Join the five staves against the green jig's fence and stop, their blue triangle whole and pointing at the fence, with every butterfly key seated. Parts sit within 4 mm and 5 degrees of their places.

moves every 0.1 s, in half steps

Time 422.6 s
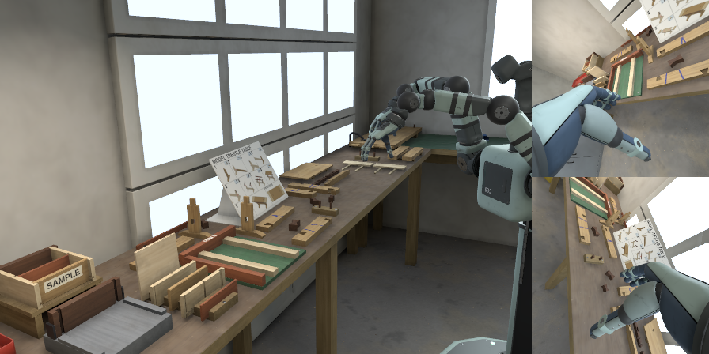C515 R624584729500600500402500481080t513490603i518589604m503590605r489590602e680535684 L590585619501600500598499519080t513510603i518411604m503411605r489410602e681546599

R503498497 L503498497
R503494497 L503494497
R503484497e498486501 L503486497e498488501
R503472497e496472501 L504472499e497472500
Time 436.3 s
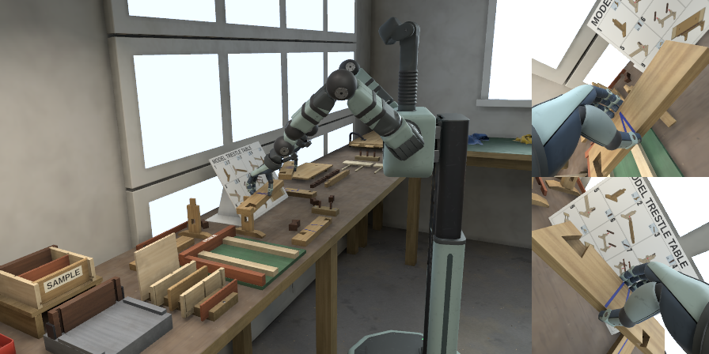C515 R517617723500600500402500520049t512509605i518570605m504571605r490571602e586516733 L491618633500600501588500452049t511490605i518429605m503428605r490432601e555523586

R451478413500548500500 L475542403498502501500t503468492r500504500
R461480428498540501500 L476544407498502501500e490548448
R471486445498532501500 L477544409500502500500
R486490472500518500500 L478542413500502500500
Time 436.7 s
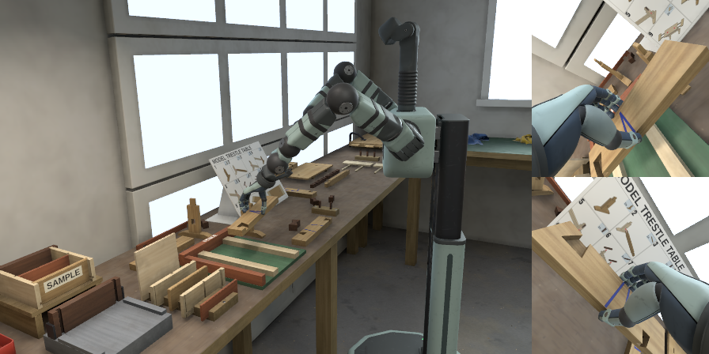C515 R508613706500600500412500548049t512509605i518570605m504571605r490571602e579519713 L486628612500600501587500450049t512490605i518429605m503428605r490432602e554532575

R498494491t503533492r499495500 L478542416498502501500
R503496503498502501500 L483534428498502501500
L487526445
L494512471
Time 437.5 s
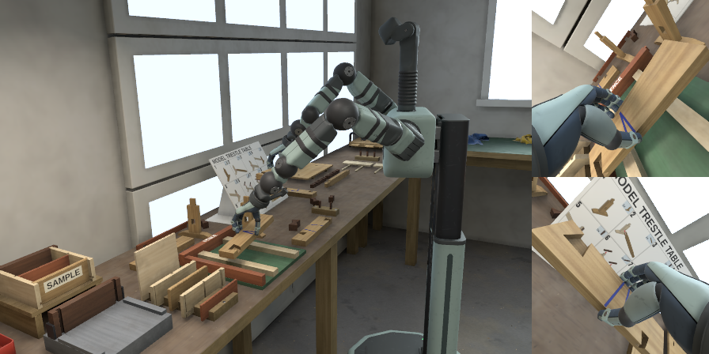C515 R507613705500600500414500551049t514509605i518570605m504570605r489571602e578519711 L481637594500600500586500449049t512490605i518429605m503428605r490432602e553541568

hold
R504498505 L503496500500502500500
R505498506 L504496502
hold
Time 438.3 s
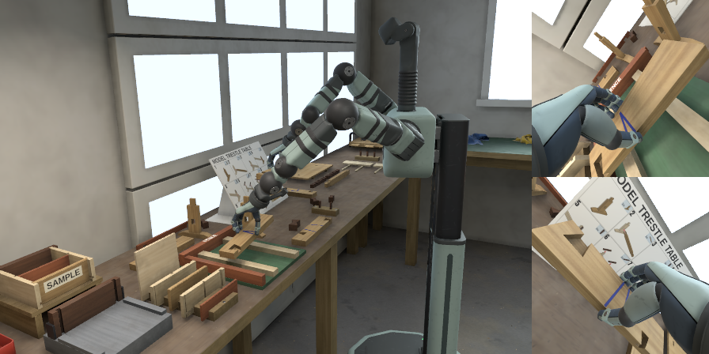C515 R507613705500600500414500551049t514509605i518570605m504570605r489571602e579519711 L481638594500600500586500448049t513490605i518429605m503429605r490433602e553541568

L467506523
L449512536500502500500
L437516541
Rt501533492i499481498r501495500 L436518542498504501500
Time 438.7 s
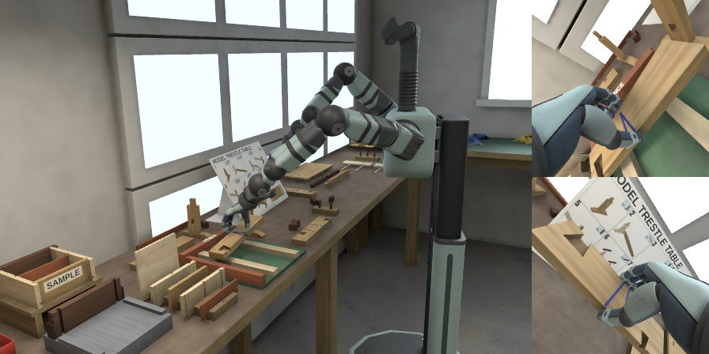C515 R507613705500600500414500551049t514509605i518570605m504570605r489571602e579519711 L470641600500600500585500448049t513490605i518429605m503429605r490433602e545547576

R504498502 L445520537
L467528523
L485532507501500502500
L493524495
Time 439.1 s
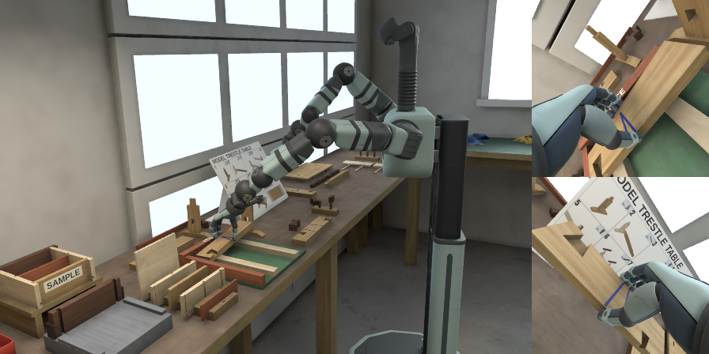C515 R507613706500600500414500551049t513509605i518570606m504570605r490571602e579519711 L461647606500600500584500446049t514490605i518429605m503429605r490433601e540558584

L497514490t501475495i499515498m501507499r500502501
L499506493t500491499i500505500m500502500r500501501
Lt499500500i500499500m500499500r500499500
Lt499501500
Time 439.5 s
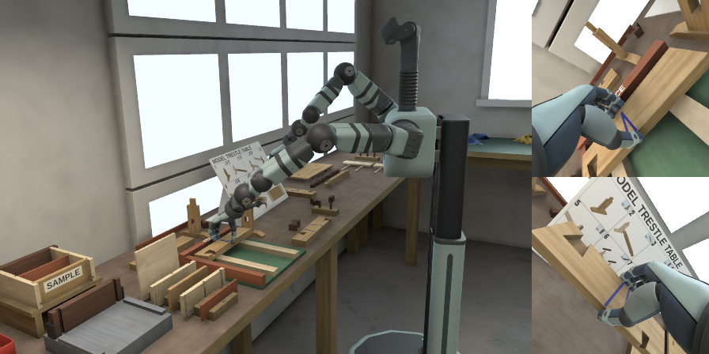C515 R508613706500600500414500551049t513509605i518570606m504570605r490571602e578519711 L460649605499600500584501446051t514492605i518428605m504428605r490433602e539560584

L505504496i500499500m500499500r500498500
Lt499500500i500499500m500498500r500497500
Lt499501500i500497500m500496500r499494501
Lt500502500i500497500m500497500r499493501
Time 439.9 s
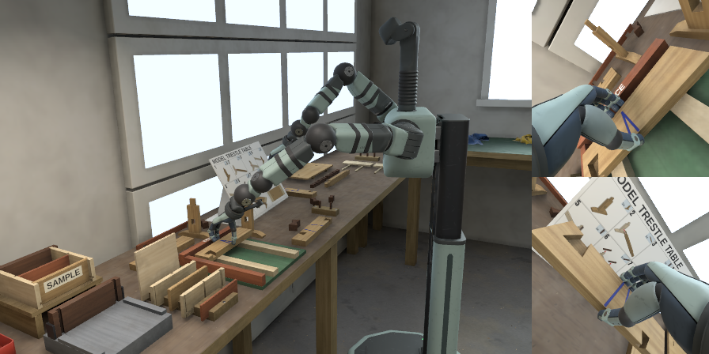C515 R508613705500600500414500551049t513509605i518570606m504570605r490571602e578519711 L460649604499600500584501446055t513494605i518426605m503426605r490430601e539561584

L506500500500500500500m500499500
L510500502509500513500i500499500m500501500
L514500501518500527500t500502500i500501500m500502500
L514494501520500533500t499500500i500502500
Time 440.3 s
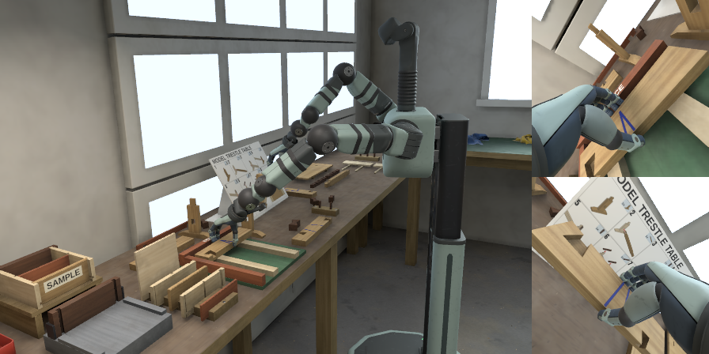C515 R507613706500600500414500551049t513509605i518570606m504570605r490571602e579519711 L461650604490599506584512447058t514496605i518424605m503425605r490426602e541561579

L511490504519500531500i500503500
L497492508514500519500i500502500m500501500
Rt500533492i499481497 L482496510t500499500
L475496514t500499500
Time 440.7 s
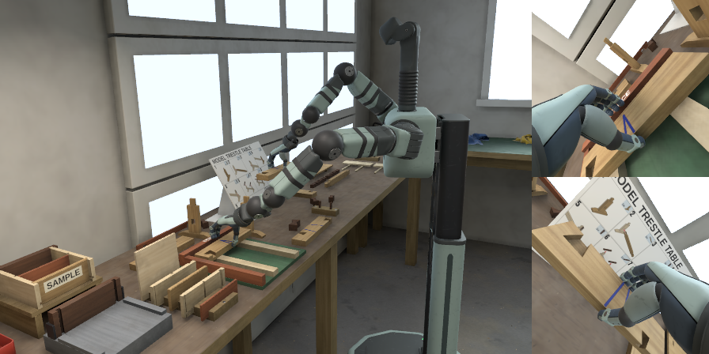C515 R508613705500600500414500551049t513509605i518570606m504570605r490570602e578519711 L459649605476596516581529449057t513497605i518427605m503427605r490426602e543564575

L476496512
L481496508t499497500
L487496506
Lt499497500
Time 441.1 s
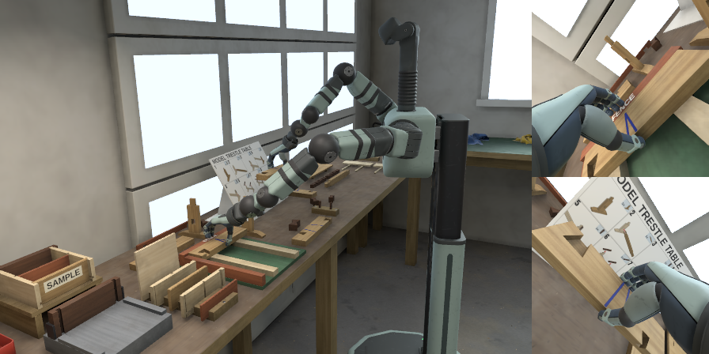C515 R507613706500600500414500551049t513509605i517570606m504570605r490571602e578519711 L455649607476596516581529449058t513497604i518427605m503427605r490426602e541567578

Lt499495500
hold
Lt499494500
L503496503
L514490498497500500500t499493500
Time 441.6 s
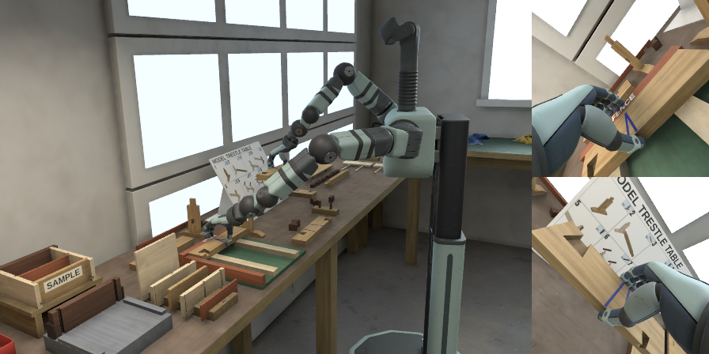C515 R508613705500600500414500551049t513509605i517570606m504570605r490571602e578519711 L455649607476596516581529449058t513497604i518427605m503427605r490426602e541568578

L526480493497500497500t499493500
L523468493494500490500
L515454493487500482500t500502500i500499500m500499500
L507434496483500477500t501508500i500496500m500496500r500496500
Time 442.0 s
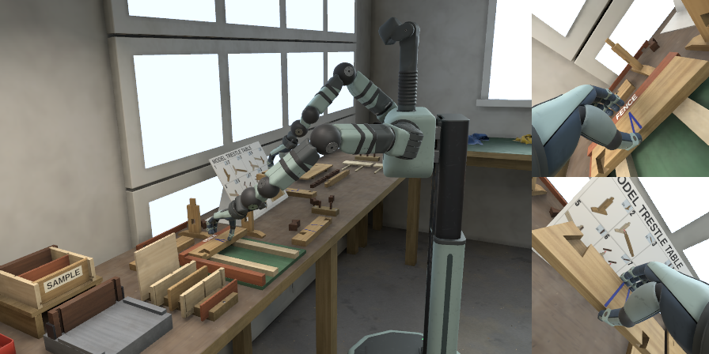C515 R507613705500600500414500551049t513509605i517570606m504570605r490571602e579519711 L458643605483598511583520448052t512491604i518427605m503427605r489426602e542558577

L506422498485500476500
L503412500489500481500i500497500e504450520
L503410500491500487500t500502500
L506424500492500491500
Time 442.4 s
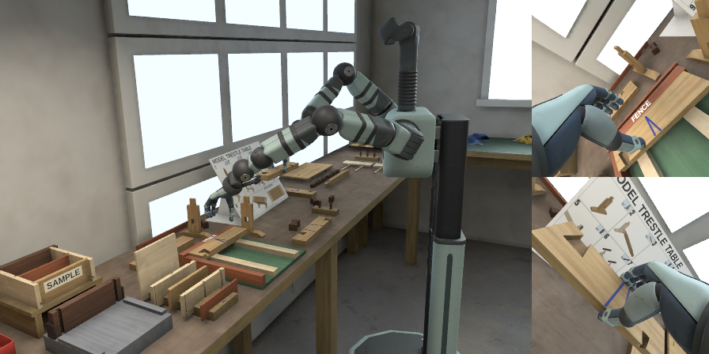C515 R507613706500600500414500551049t513509605i517570606m504570605r490571602e579519711 L459626605497600502584504446063t513499604i518423605m503423605r489422602e544545581

L504444502495500494500
L503470503
L501488502
hold
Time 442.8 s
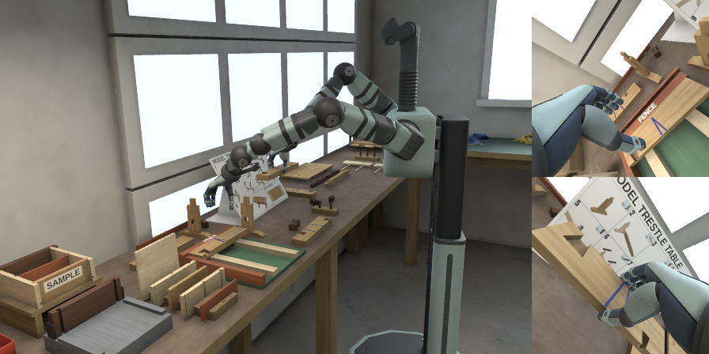C515 R507613706500600500414500551049t513509605i517570606m504570605r490571602e579519711 L459618605500600500584500446063t513499604i518423605m503423605r489422602e545541583

hold
hold
hold
L505498503500500500500
L508498506
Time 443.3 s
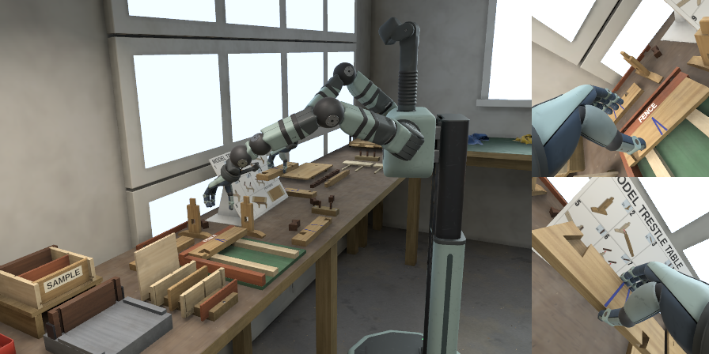C515 R508613706500600500414500551049t513509605i517570606m504570605r490571602e579519711 L459618605500600500584500446063t513499604i518423605m503423605r489422602e545541583

hold
hold
hold
B500501500
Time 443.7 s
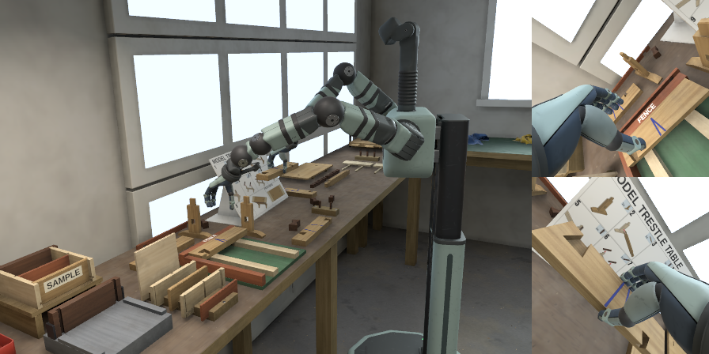C515 R507613706500600500414500551049t513509605i517570606m504570605r490571602e579519711 L459618605500600500584500446063t513499604i518423605m503423605r489422602e545541583

B500506500
B500512500
B500520500
B499527500
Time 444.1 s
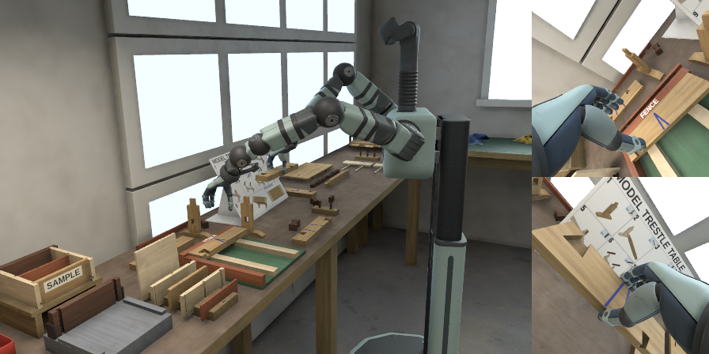C515 R506613700500600499414500551049t513509605i517570606m504570605r490571602e577519707 L458618600500600500584500446063t513499604i518423605m503423605r489422602e544541578

B499533499
B499538499
B500544499
B499549499
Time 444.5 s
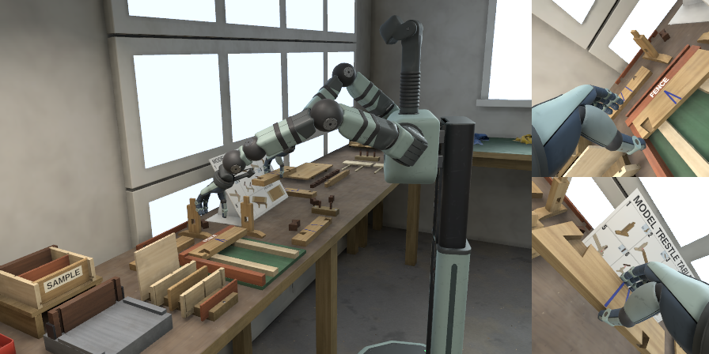C515 R503613683500600500414500551049t513509605i517570606m504570605r490571602e574519691 L454618583500600500584500446063t513499604i518423605m503423605r489422602e541541562

L503498500 B499553499
B499556500
B499559500
B499561499
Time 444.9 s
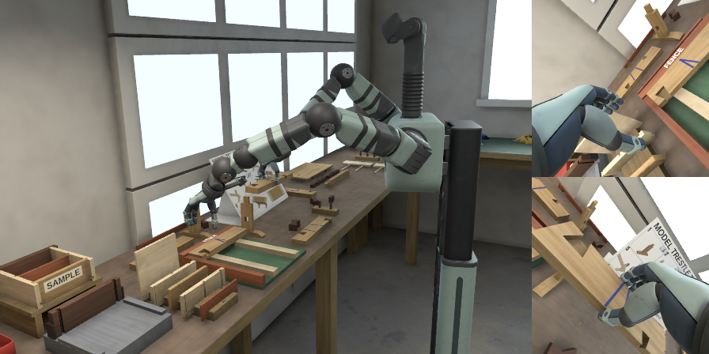C515 R498613659500600500414500551049t513509605i517570606m504570605r490571602e569519667 L449618559500600500584500446063t513499604i518423605m503423605r489422602e536541539

B499562499
B499561499
B499561499
B500560499
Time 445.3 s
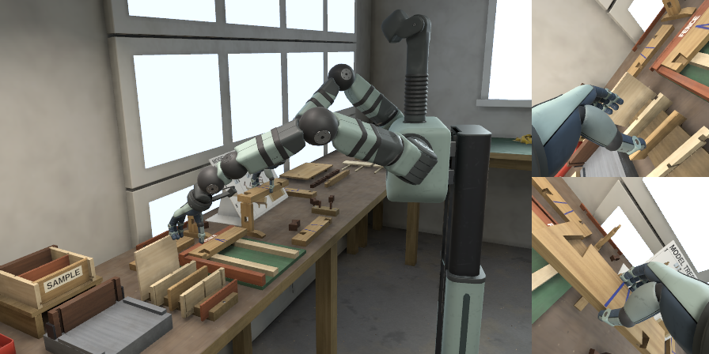C515 R492613633500600500414500552049t513509605i517570606m504570605r490571602e564519642 L443618533500600500584500446063t513499604i518423605m503423605r489422602e530541513

B500559499
B499556499
B499551499
B499547500
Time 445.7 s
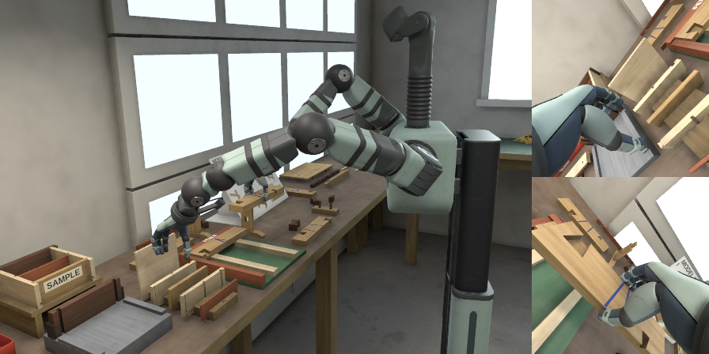C515 R487613610500600500414500552049t513509605i517570606m504570605r490571602e559519618 L438619510500600500584500446063t513499604i518423605m503423605r489422602e524541490

R505496506500500500500 B499543500
B499537499
B500530499
B500524500
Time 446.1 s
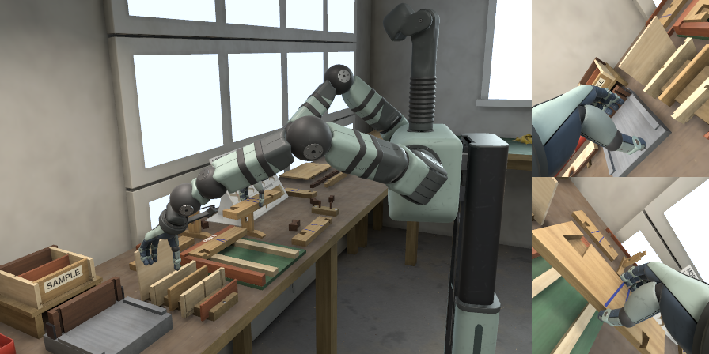C515 R484613596500600500415500552049t513509605i517570606m504570605r490571602e555519602 L435618496500600500584500445063t513499604i518423605m503423605r489422602e521541474

B500518500
B500511500
hold
hold
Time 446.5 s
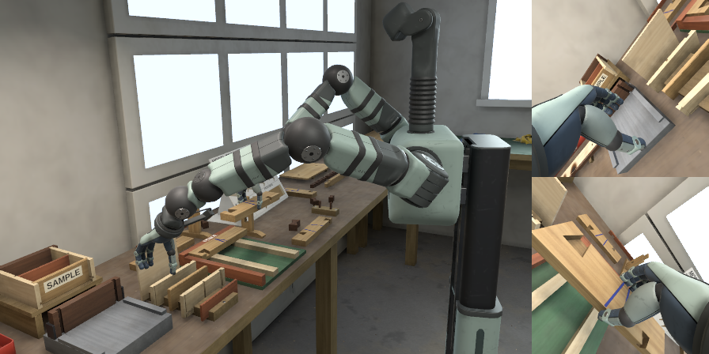C515 R483613592500600500415500552049t513509605i517570606m504570605r490571602e554519597 L434618492500600500584500445063t513499604i518423605m503423605r489422602e520540469

R504502505 L504496505
R504522502 L502494509500494500500
R503550497t499533492i500481497m500490499r500495499 L501492510500488500500
R503576497500498500500 L497488518500480500500
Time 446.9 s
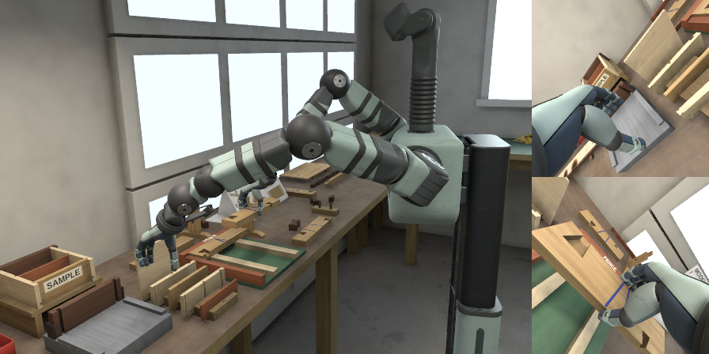C515 R483621592500600500415500552049t512509605i517570606m503571605r489571602e552522597 L434617494500600500587500451063t513499604i518423605m503423605r489422602e520540470

R504592502 L495484525500474500500
R505586503 L496482532500472500500
R505566503 L497482534500474500500
R504532502t502532492m500489498 L498484525498478501500
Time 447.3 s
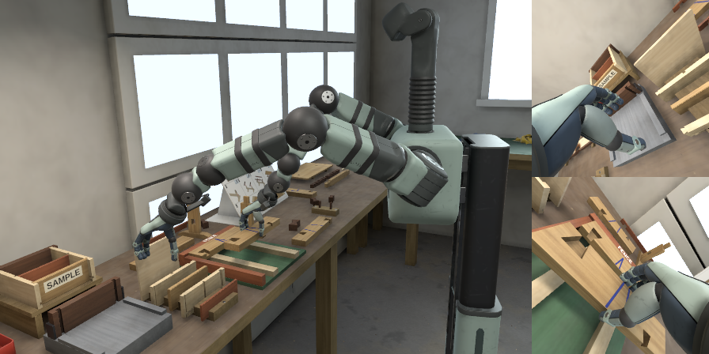C515 R483638593500600500414500551049t511509604i518570606m503571606r489571602e544533596 L432614501500600500595500469063t513499604i518423605m503423605r489422602e519536476

L500488516498484501500
L504492507500490500500
hold
R504498502
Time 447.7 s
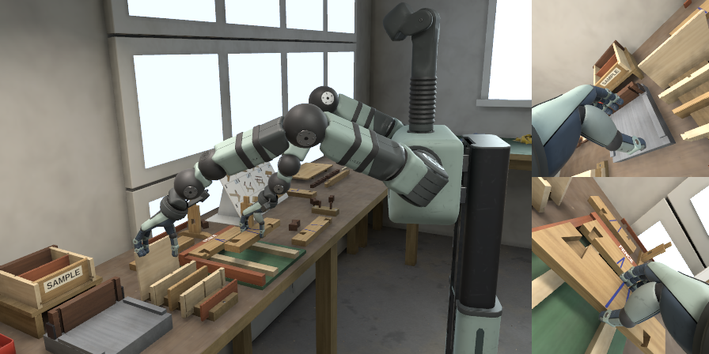C515 R483638592500600500414500551049t511509604i518570606m503571606r489571602e543534595 L431613502500600500597500475063t513499604i518423605m503423605r489422602e519535479

hold
Rt503533492i500482497
hold
hold
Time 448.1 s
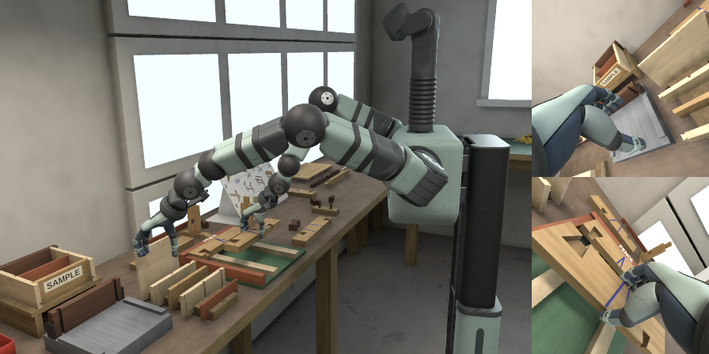C515 R484638593500600500414500551049t512509604i518570605m503571606r489571602e543534596 L431613502500600500597500475063t513499604i518423605m503423605r489422602e519535479

L503496500
hold
L503498500
hold
hold
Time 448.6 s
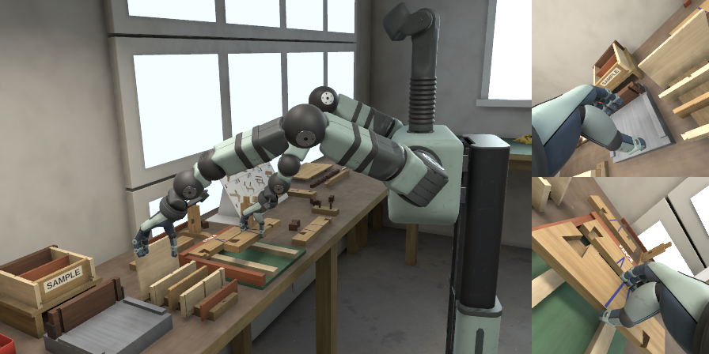C515 R483638593500600500414500551049t512509604i518570605m503571606r489571602e543534596 L431613502500600500597500475063t513499604i518423605m503423605r489422602e519535479

R484506509
R465518517
R451528523
R447532524
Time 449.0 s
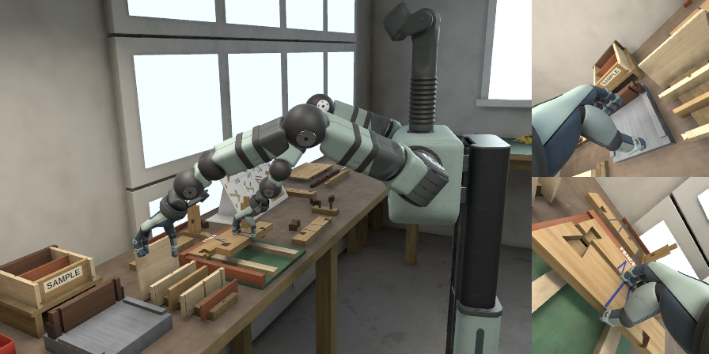C515 R475643596500600500414500551049t512508604i518570605m503570606r489571602e540540596 L431613502500600500597500475063t513499604i518423605m503423605r489422602e519535479

R462536517
R481538506
R493528495
R497514490t502525495i500486498m500492499r500496500
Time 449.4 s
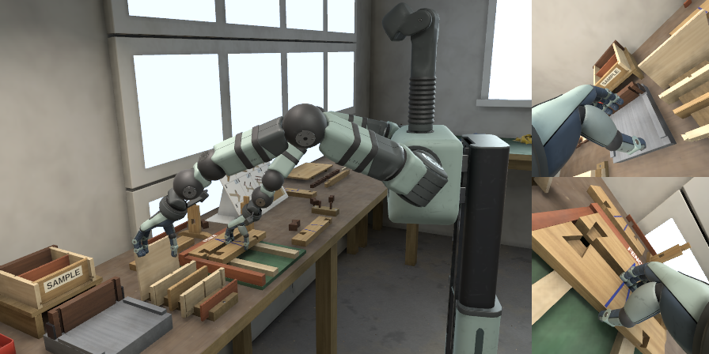C515 R470650597500600500414500551049t512508604i518570605m503570606r489571602e537549596 L431613502500600500597500475063t513499604i518423605m503423605r489422602e519535479

R499504493t501509500i500495500m500497500r500499500
Rt500499500i500501500m500501500r500501500
hold
Ri500501500m500501500r500501500
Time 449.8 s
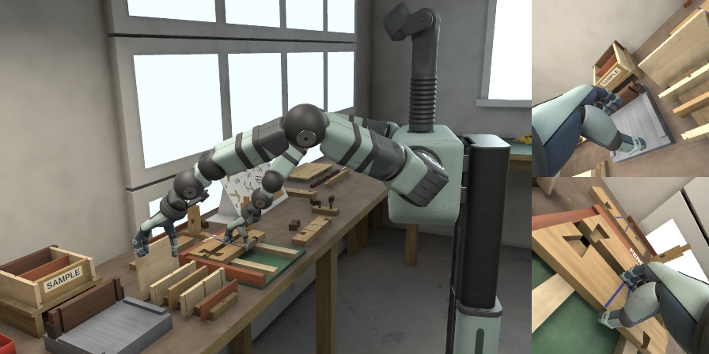C515 R470650596500600500414500551053t512506604i518571605m503572606r489572602e537550595 L431613502500600500597500475063t513499604i518423605m503423605r489422602e519535479

Rt499500500i500501500m500501500r500502500
Rt500498500i500503500m500503500r500504500
Rt500496500i500504500m500504500
R505498503500500503500t500497500i500503500r500502500
R511492506507500515500i500501500m500503500r500499500e500500500
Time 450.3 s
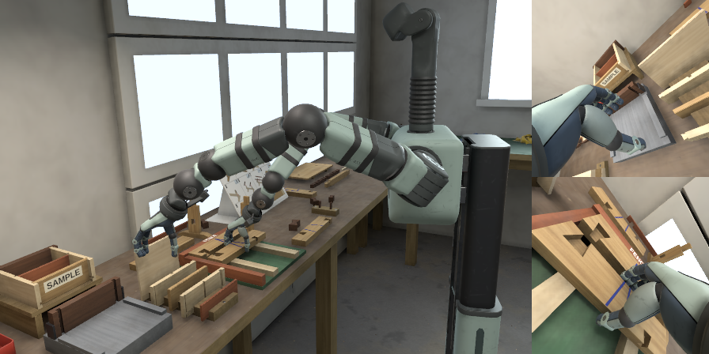C515 R470650596498600501414498551060t512503605i518575605m503575606r489575602e537550595 L431613502500600500597500475063t513499604i518423605m503423605r489422602e519535479

R516488510516500528500i500498500m500503500e499504498
R519486510520500533500i500497500m500501500e497510497
R515488511519500531500t500501500i500498500m500499500r500499500e494520500
R499492511511500519500m500497500e493524504
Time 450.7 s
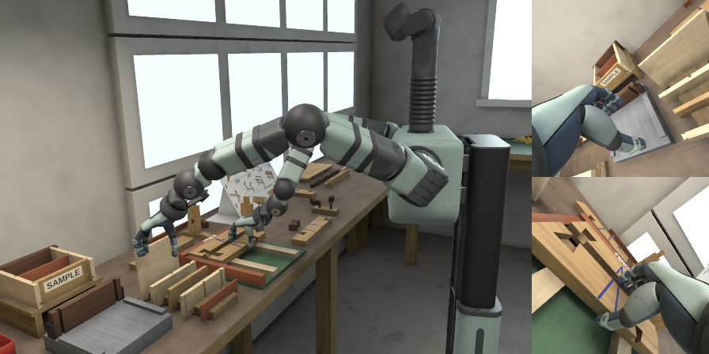C515 R472648598476596514417472549059t512503604i518573605m503576606r489574602e536551595 L431613502500600500597500475063t513499604i518423605m503423605r489422602e519535479

R484496512
R476498512501500502500t500502500
R475498511t501503500
R481498508
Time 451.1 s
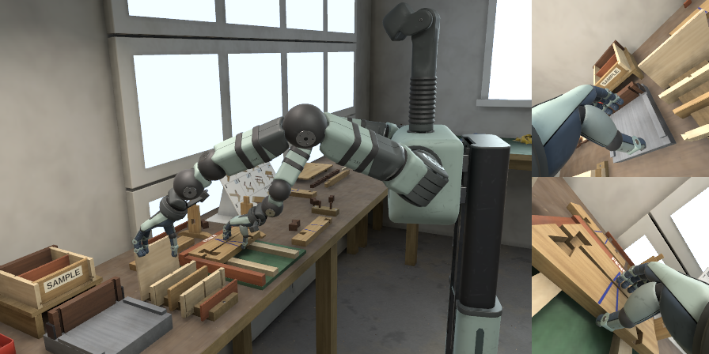C515 R467647601475596515418471549058t512503604i518573605m503574606r489574602e536553596 L431613502500600500597500475063t513499604i518423605m503423605r489422602e519535479

R487500506t501504500
R494500505
hold
Rt501506501
hold
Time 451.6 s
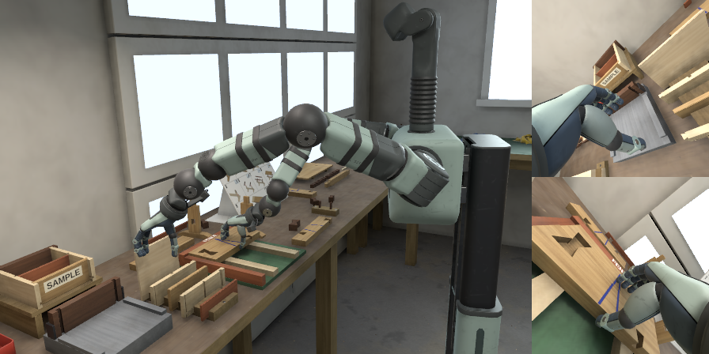C515 R465648601475596515418471549059t512502604i518573605m503574606r489574602e536554596 L431613502500600500597500475063t513499604i518423605m503423605r489422602e519535479

R503496503t501507501
R514490498499500498500
R526482493496502495500t502508500
R523466493492502488500
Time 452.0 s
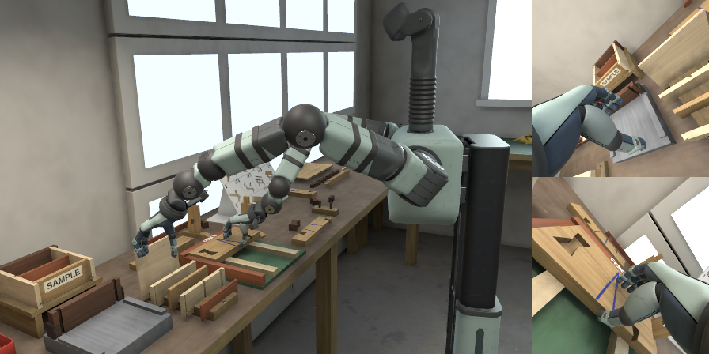C515 R468645600478597513417474550052t513508605i518573605m503574606r489574602e536551597 L431613502500600500597500475063t513499604i518423605m503423605r489422602e519535479

R513450494487500479500t500497500i500503500m500502500r500503500
R505428496486500478500t499490500i500506500m500506500r500506500
R503410495487500479500t499487500i500509500m500509500r500509500
R502400499491500484500t499487499i500510499m500510499r500508500
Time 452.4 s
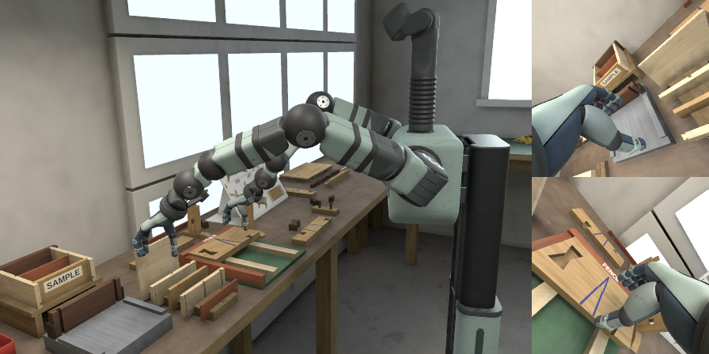C515 R469629598493600504415492551070t513498605i518581606m503581606r489581602e541538601 L431613502500600500597500475063t513499604i518423605m503423605r489422602e519535479

R501398502494500490500t500490499i500507500m500510500r500509500
R501398502495500494500t500494499i500505500m500506500r500507500
R503402503495500494500i500503500
R503420503498500494500
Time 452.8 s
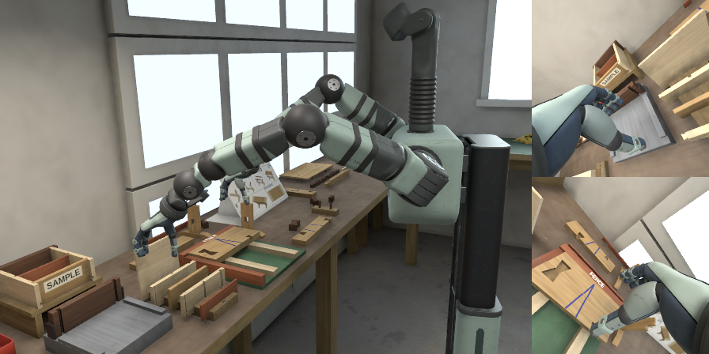C515 R470608598498600501414498551080t512490603i518587605m503588606r489589602e549526603 L431613502500600500597500475063t513499604i518423605m503423605r489422602e519535479

R503442503499500496500
R501468502499500498500
hold
hold
hold
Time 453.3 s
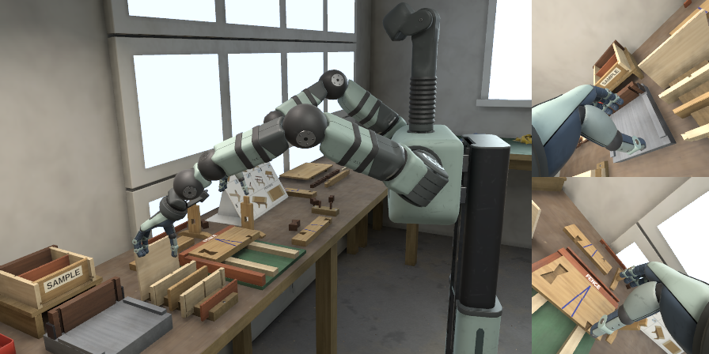C515 R469602598500600500414500551080t512490603i518588605m503588606r489589602e551523603 L431613502500600500597500475063t513499604i518423605m503423605r489422602e519535479

hold
R504498502
B505495495
B512486487
B521475478
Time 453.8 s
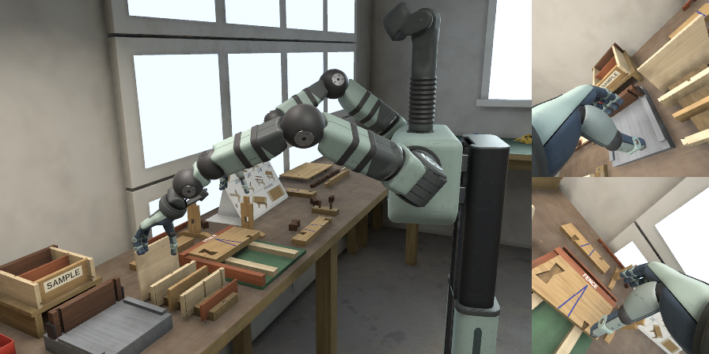C515 R470602602499600501415499553080t512490603i518588605m503588606r489589602e551523607 L430613506500600500596500473063t513499604i518423605m503423605r489422602e517535483

B528465471
B534457464
B537452460
B538450458
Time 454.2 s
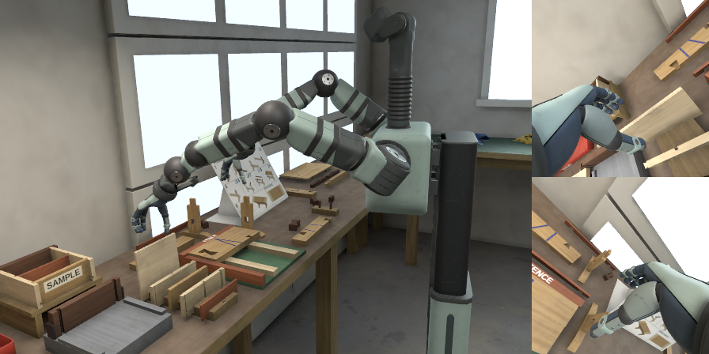C515 R467603639500600500421500561080t512490603i518588605m503588606r489589602e549523633 L417614548500600499593499463063t513499604i518423605m503423605r489422602e502536514

B537451459
B535455462
B530461467
B525468473
